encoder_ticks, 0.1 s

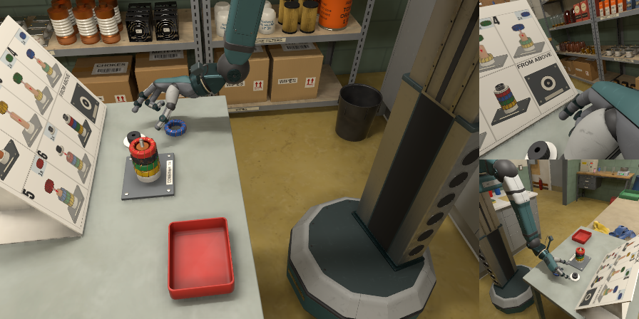R joints 17 95 74 -52 68, 692 -161 59, 75 35 -56, 42 -91 0, 53, tips 15 0 124, 15 93 125, 6 43 73. Torso joints 966. Camera 746 594 614, -26 -67 -69, -93 36 0
2247,3125,2888,1457,2822,53,15,0,124,15,93,125,6,43,73,966

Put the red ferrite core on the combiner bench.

2215,3077,2965,1429,2823,53,15,0,124,15,93,125,6,43,73,966
